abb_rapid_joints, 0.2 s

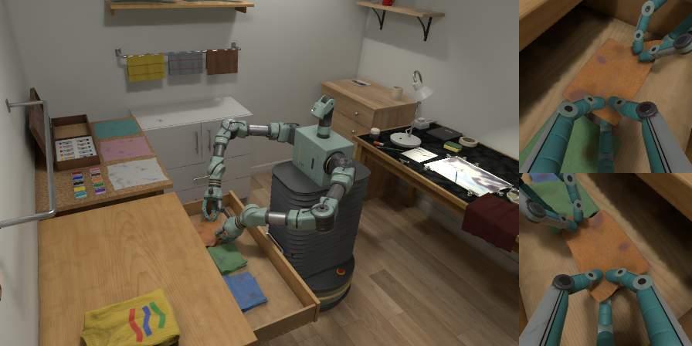R joints 100 22 -119 86 -86 27 -65, 632 13 727, 36 58 -73, 54 -77 -34, 7, tips 0 -13 146, 9 3 145, -11 6 146. L joints 85 43 -94 86 -91 48 -95, 638 139 727, 36 -58 -73, -54 -77 34, 7, tips 0 12 146, 9 -4 145, -12 -6 146. Torso joints 140. Base. Camera 1137 1367 1822, -42 -76 -50, -89 46 4
T_ROB_R: MoveAbsJ [99.9,22.0,-118.8,85.7,-86.1,26.9,-65.3], vmax, fine, tool0;
T_ROB_R: g_MoveTo 7.2;
T_ROB_R: Set_thumb [0.0,-13.1,146.2];
T_ROB_R: Set_index [8.9,3.3,144.9];
T_ROB_R: Set_middle [-10.7,5.9,146.1];
T_ROB_L: MoveAbsJ [85.5,42.8,-93.9,86.0,-90.6,48.2,-94.7], vmax, fine, tool0;
T_ROB_L: g_MoveTo 7.4;
T_ROB_L: Set_thumb [0.0,12.3,146.3];
T_ROB_L: Set_index [8.7,-4.2,145.1];
T_ROB_L: Set_middle [-11.7,-5.9,145.8];
Set_torso [139.6];
Set_base [0.0,0.0,0.0];

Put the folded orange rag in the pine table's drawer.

T_ROB_R: MoveAbsJ [100.4,22.0,-118.8,86.1,-86.1,27.1,-65.0], vmax, fine, tool0;
T_ROB_R: g_MoveTo 30.8;
T_ROB_R: Set_thumb [0.0,-22.8,146.7];
T_ROB_R: Set_index [19.4,12.1,146.5];
T_ROB_R: Set_middle [-19.7,11.3,146.1];
T_ROB_L: MoveAbsJ [85.9,43.0,-94.0,86.5,-90.8,48.6,-94.3], vmax, fine, tool0;
T_ROB_L: g_MoveTo 30.9;
T_ROB_L: Set_thumb [0.0,22.5,146.4];
T_ROB_L: Set_index [19.9,-11.9,146.4];
T_ROB_L: Set_middle [-19.5,-11.6,146.3];
Set_base [0.0,0.1,0.0];
